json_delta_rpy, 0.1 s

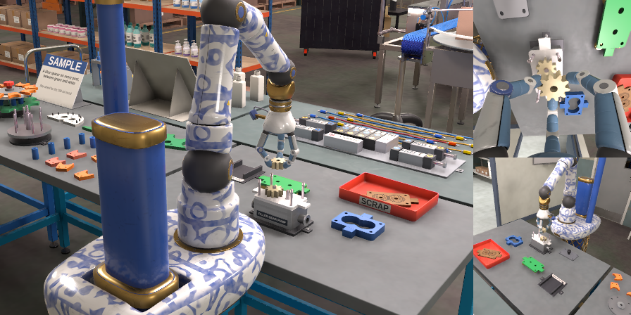R 415 54 174, 0 0 -100, 84 -54 0, 39, tips 0 -25 145, 29 16 146, -21 13 145. Base. Camera -877 -813 784, 73 57 -36, 62 -79 1

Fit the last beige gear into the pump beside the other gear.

{"arm": {"position": {"x": -3.2, "y": -11.3, "z": -6.8}, "grip": 0.17, "thumb": {"thumb_x": 1.0, "thumb_y": -1.5, "thumb_z": 0.0}, "index": {"index_x": -1.1, "index_y": 0.8, "index_z": -0.9}, "middle": {"middle_x": -1.4, "middle_y": 0.0, "middle_z": 0.0}}}
